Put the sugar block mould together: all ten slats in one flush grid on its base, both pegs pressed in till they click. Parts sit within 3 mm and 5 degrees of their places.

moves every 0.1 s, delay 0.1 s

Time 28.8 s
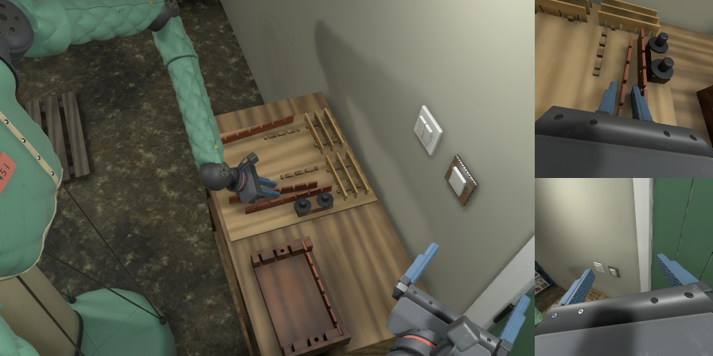C554 R566647322563512577577493437110e450734261 L506811464578560518523500403025e418720557

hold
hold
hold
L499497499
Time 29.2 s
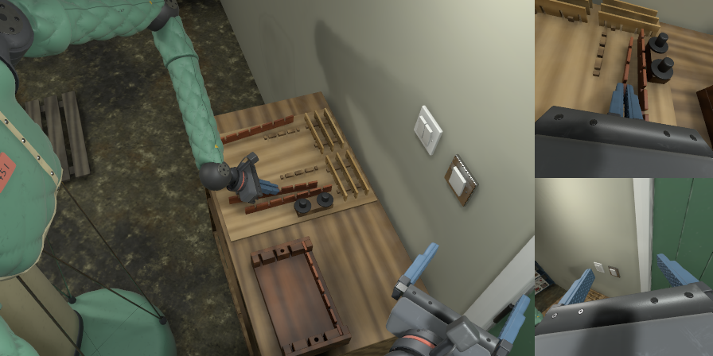C554 R566647322563512577577493437110e450734261 L506811464578560518523500403004e418720557

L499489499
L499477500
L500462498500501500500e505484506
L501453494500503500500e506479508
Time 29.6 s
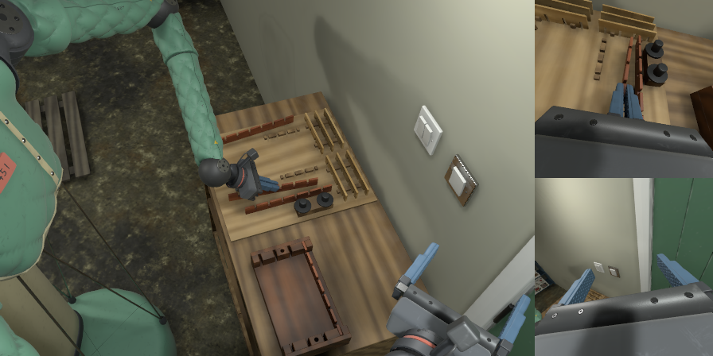C554 R566647322563512577577493437110e450734261 L506804464578560518523500403004e418718559

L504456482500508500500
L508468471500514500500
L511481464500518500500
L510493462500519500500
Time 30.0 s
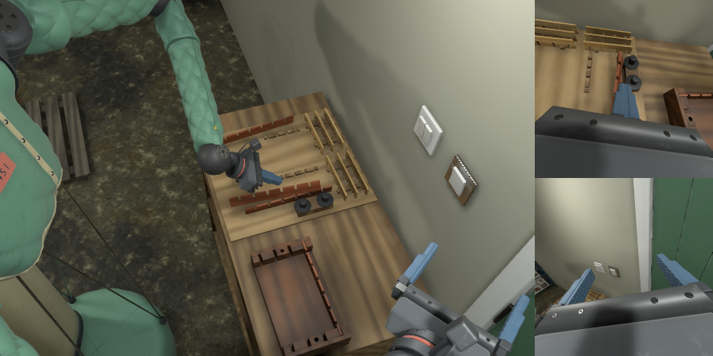C554 R566647322563512577577493437110e450734261 L509788455579560506508500400000e421711561

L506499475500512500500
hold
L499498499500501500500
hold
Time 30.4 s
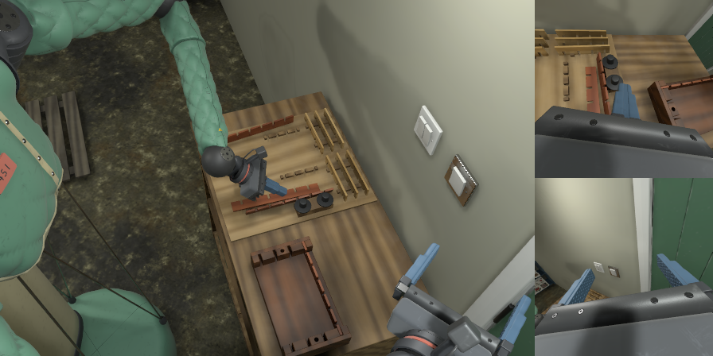C554 R567647322563512577577493437110e450734261 L511788447579561495493500400000e424710559

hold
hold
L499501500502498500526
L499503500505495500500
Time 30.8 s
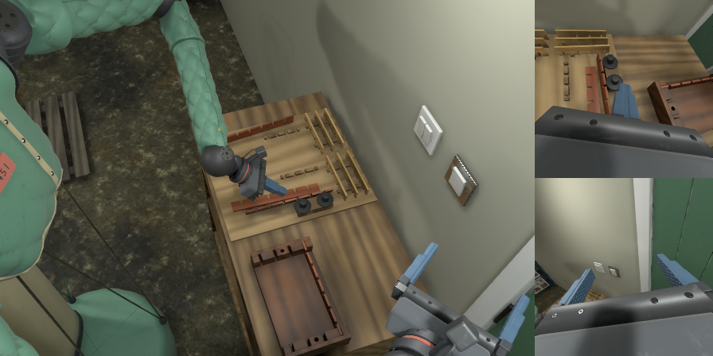C554 R566647322563512577577493437110e450734261 L511788447579561496494501400000e425710559

L499505501508491500500
L499507501510488500500
L498508501512487500500
L497509500512486500500
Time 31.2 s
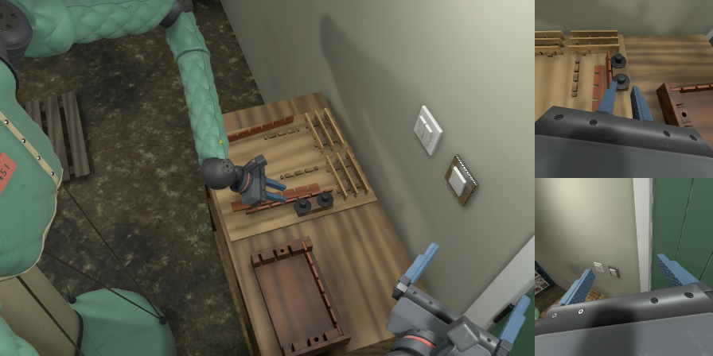C554 R566647322563512577577493437110e450734261 L511792447578560517510515402026e431717551

L497510501512486501500
L497512502511487502500
L496517505509490502500
L495523508506493501500
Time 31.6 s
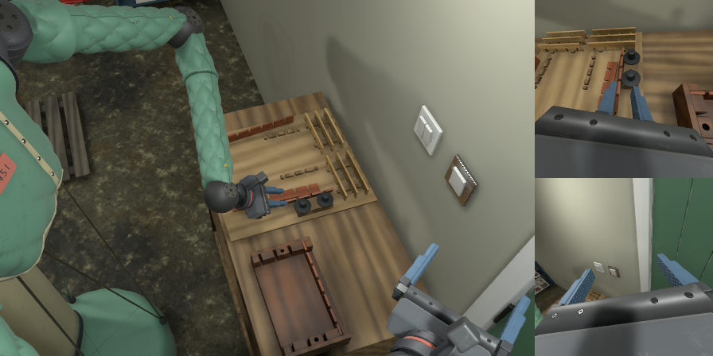C554 R566647321563512577577493437110e450734261 L510796448573557538525529408026e437723543

L495521508
L497514505
L498505503
hold
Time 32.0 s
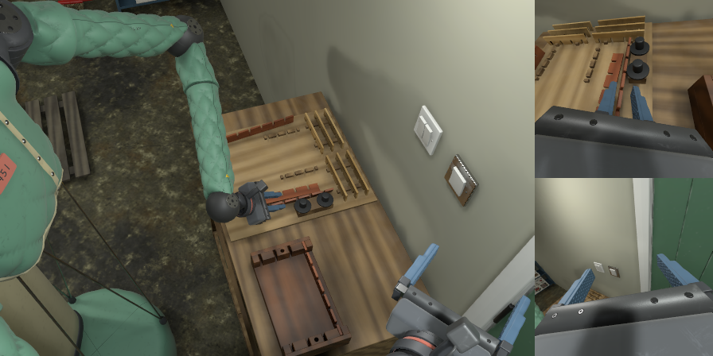C554 R566647321563512577577493437110e450734261 L509804450571556543529533410026e436728539

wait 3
R498498501
L499499501
hold
L499499501
hold
hold
L498507503
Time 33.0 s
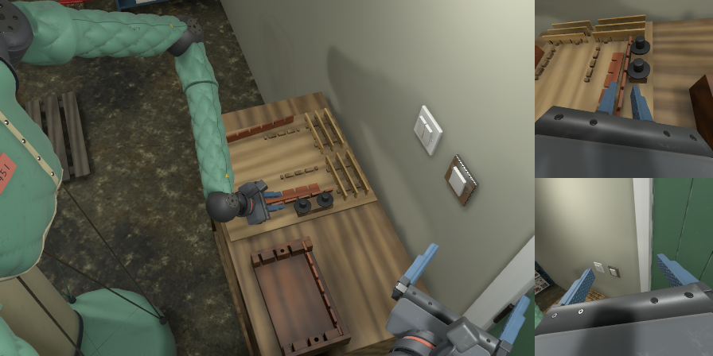C554 R566647321563512577577493437110e450734261 L509804451571556543529533410026e436728540

L497514505500500501500
L497515505
L498510504500500500500e503502496
L498506503
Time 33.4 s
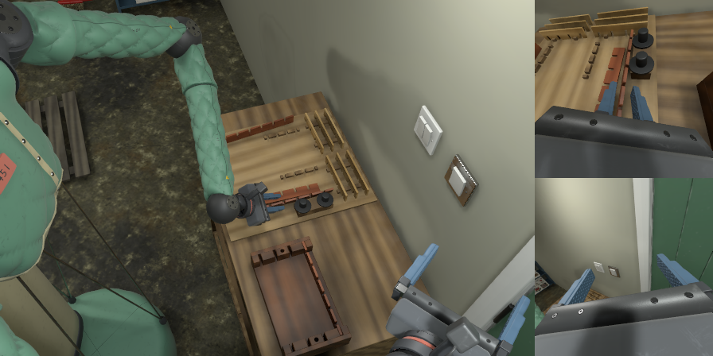C554 R566647321563512577577493437110e450734261 L509809452570557543529533410026e435729539

hold
hold
L499498501500500500474
hold
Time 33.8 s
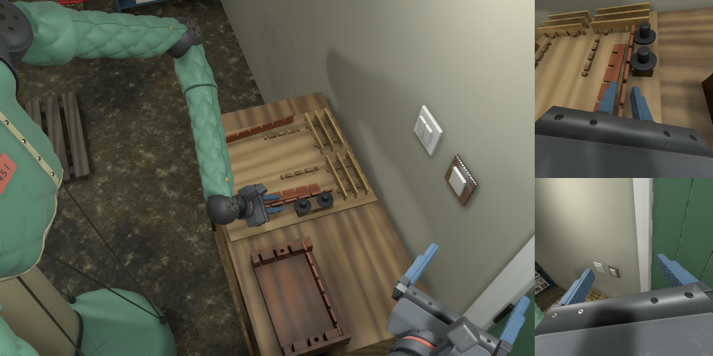C554 R566647321563512577577493437110e450734261 L508811453570556543529533410026e435729539

hold
hold
hold
hold
L499497500
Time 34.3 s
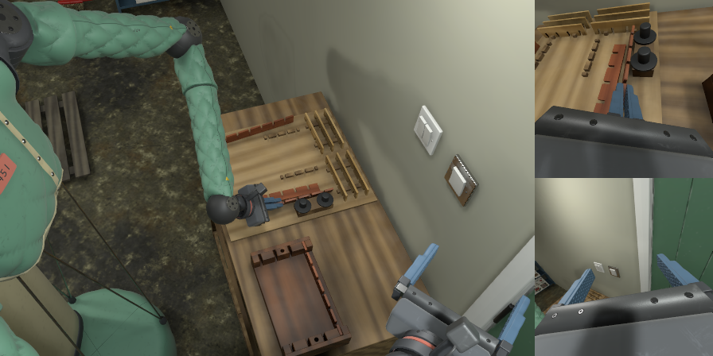C554 R566647321563512577577493437110e450734261 L508811453570556543529533410004e435729539

L499489500498500499500
L499478500496500498500
L500464499494500498500
L500454497492502497500
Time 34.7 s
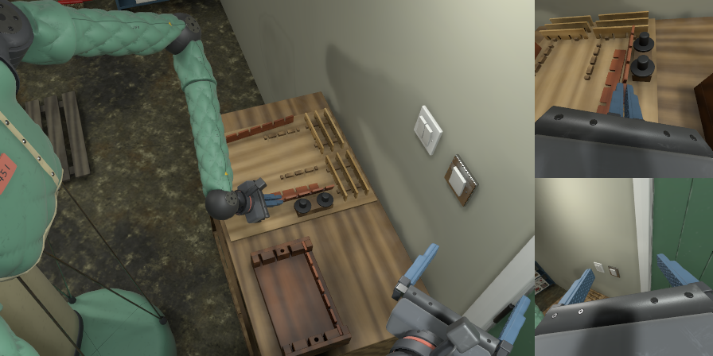C554 R566647321563512577577493437110e450734261 L508805452571557541529529409004e435728541

L503454490492507497500
L506464483493512498500
L507479477494516499500
L508492475496518500500e506487503
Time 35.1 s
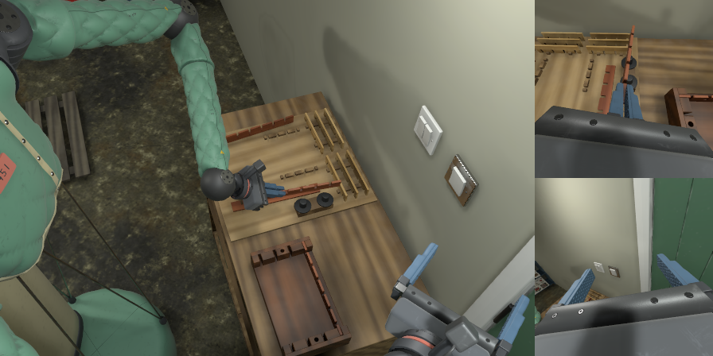C554 R566647321563512577577493437110e450734261 L510788447577559525518518403004e433720548

L507499473497518500500e508490500
L507499474498518500500
L506499474498519500500
L506499474497519501500
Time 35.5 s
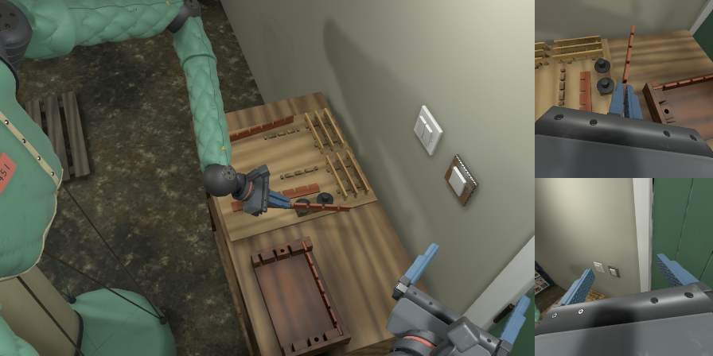C554 R566647321563512577577493437110e450734261 L514788434580560499488514402004e435714549

L506498474497519501500
L505498474498518501500
L505499474498518501500
L505499474498519501500
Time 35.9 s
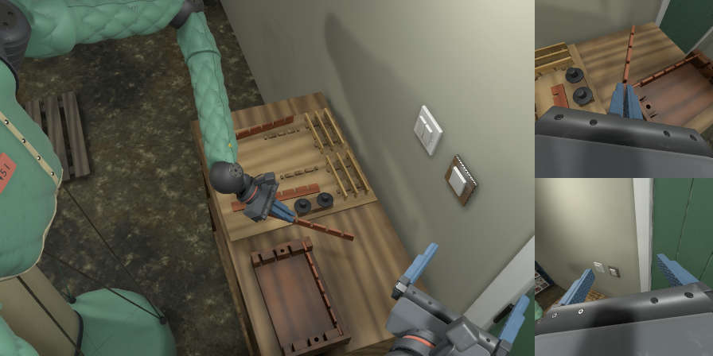C554 R566647322563512577577493437110e450734261 L517788423576561476462510408004e439711549

L505499474498519501500
L505499476498518502500
L504499475498519502500
L504498475498519502500
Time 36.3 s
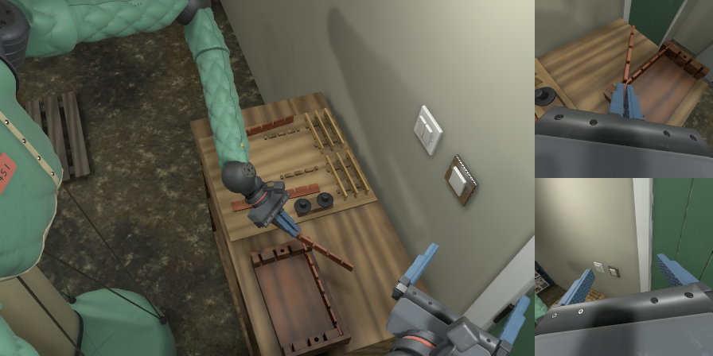C554 R566647321563512577577493437110e450734261 L519788413566561457441507420004e443707547

L503498475498518502500
L503499476499518502500
L503499476499519502500
L503498476499518502500
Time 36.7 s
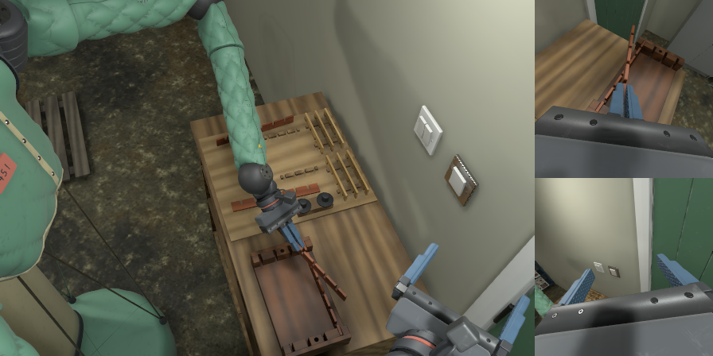C554 R566647321563512577577493437110e450734261 L521788401547562437419503442004e456695540

L503498476499518502500
L502500478500518502500
L502508483500515502500
L501517488500510502500
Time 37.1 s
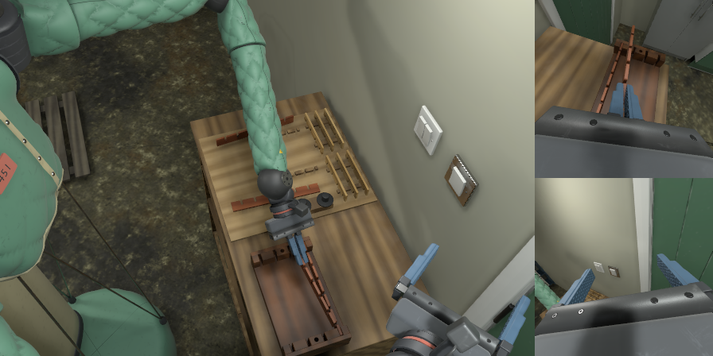C554 R566647321563512577577493437110e450734260 L522788392530562428408501462004e467683531

L499519494500505501500
L498513499
L498506502
L498501502
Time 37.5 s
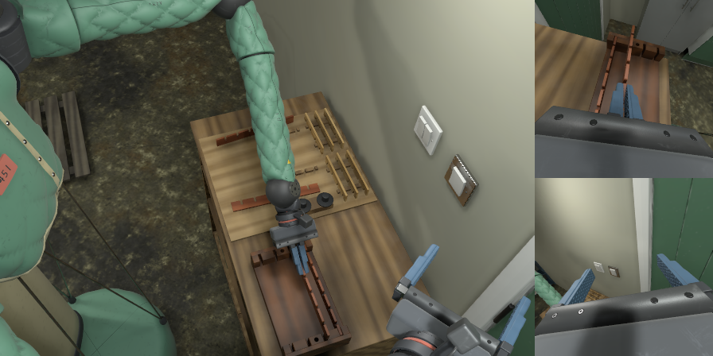C554 R566647321563512577577493437110e450734260 L522796390525563426405500468004e472683524

hold
hold
L498500500
L497501500
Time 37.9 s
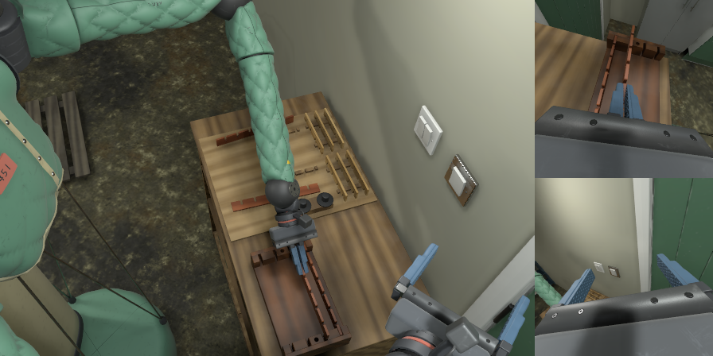C554 R566647321563512577577493437110e450734260 L522796390525563426405500468004e472683524

L497503501
L498504501
L499505500
L499505499
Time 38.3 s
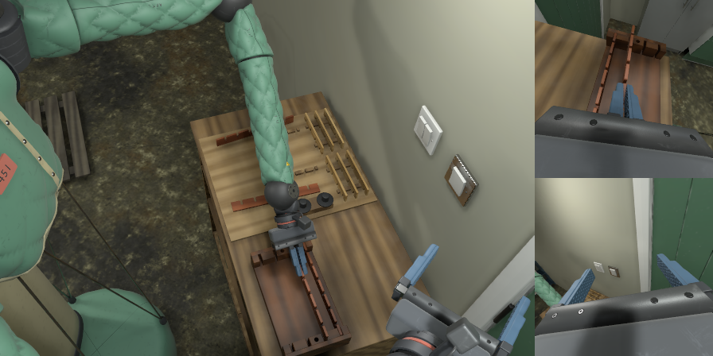C554 R566647321563512577577493437110e450734260 L522798390525563426405500468004e471685524

L499506499
L499507500499500499500
L499509501
L499512502497500499500
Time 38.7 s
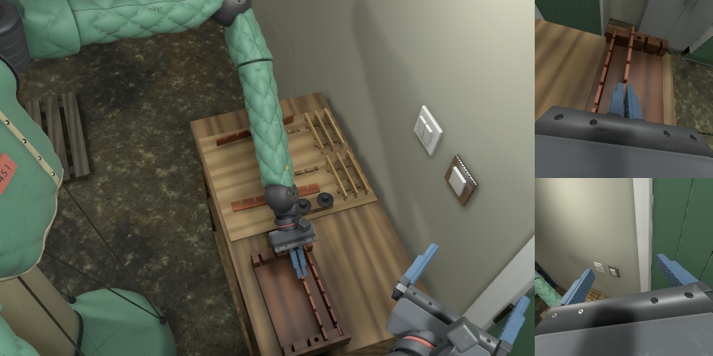C554 R566647321563512577577493437110e450734260 L522801389525562426405500468004e471688523

L499511502
L499509502
L499505501499500500500
L498503500
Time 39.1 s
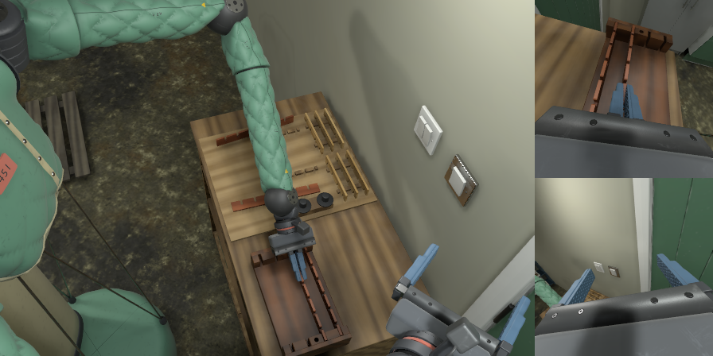C554 R566647321563512577577493437110e450734260 L522806390525560424405500469004e469695524

hold
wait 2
L499499501500500500515
hold
hold
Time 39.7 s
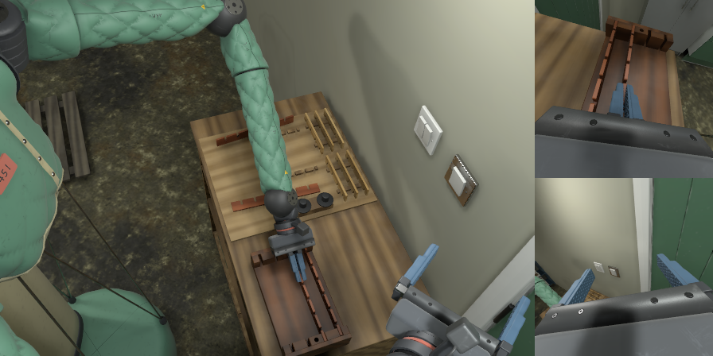C554 R566647321563512577577493437110e450734260 L522807390525560424405500469004e468696524

hold
hold
hold
L499493501
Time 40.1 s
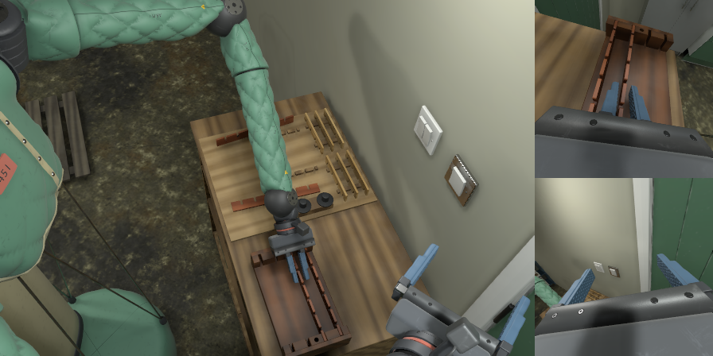C554 R566647321563512577577493437110e450734260 L522807390525560424405500469019e468696524

L498484501
L497474508500497500506
L494468520500493500500
L492473535500488500500
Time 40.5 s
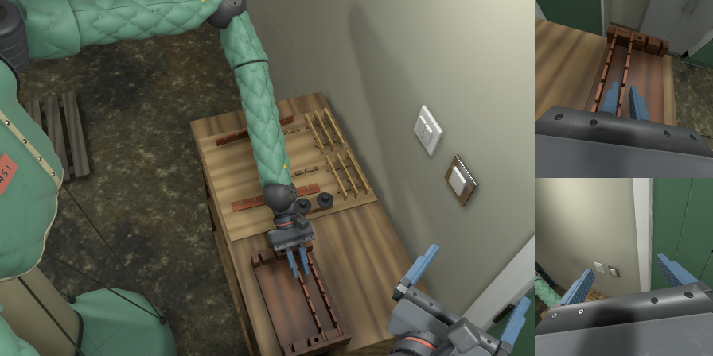C554 R566647321563512577578493437110e450734260 L522799392528560425406500465025e468692526

L489486545500484500500e458518542
L488497552500482500500
L488501553500482500500
L489501552499482499500
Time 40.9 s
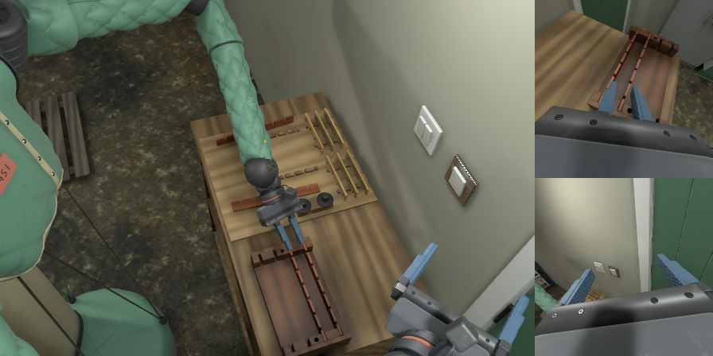C554 R566647322563512577577493437110e450734260 L518794411544560434417500445025e450696545

L488501552499481499500
L488500553500481500500
L488499553500481500500
L487500553500481500500
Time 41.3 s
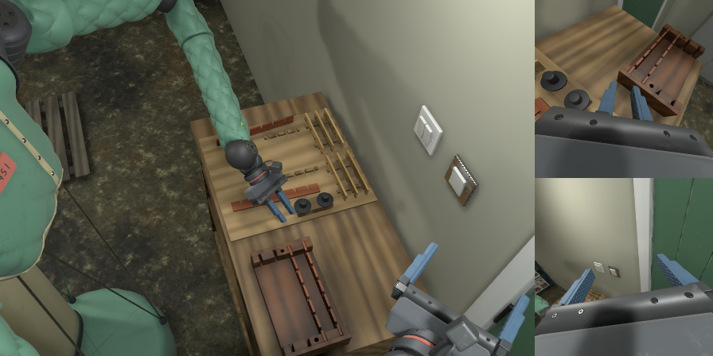C554 R566647322563512577577493437110e450734261 L513794437562560450438500422025e421706563

L487501551500482499500
L488500551500482499500
L487500552500481500500
L486500553500481500500
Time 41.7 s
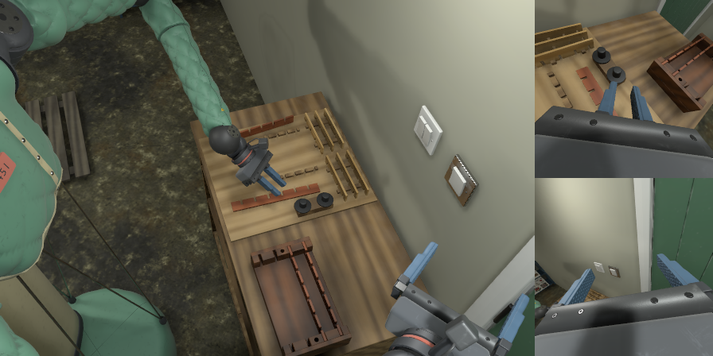C554 R566647322563512577577493437110e450734261 L509795456572560466458500409025e408707569

L486500553500481500500
L487499551501482500500
L486499552501482500500
L485500553500481500500
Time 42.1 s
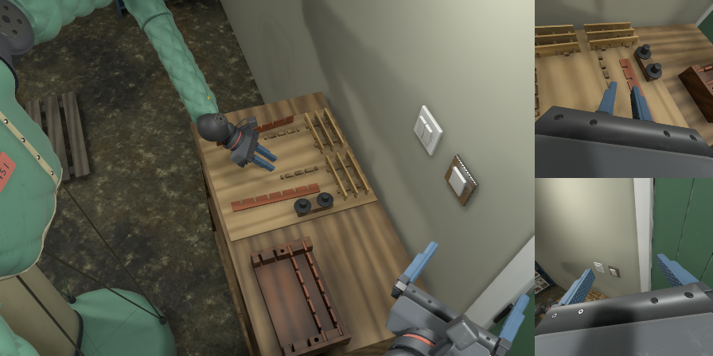C554 R566647322563512577577493437110e450734261 L503795479579560487484500401025e394703575

L485500554500481499500
L485500552501481500500
L485499552501481500500
L485499552500482500500
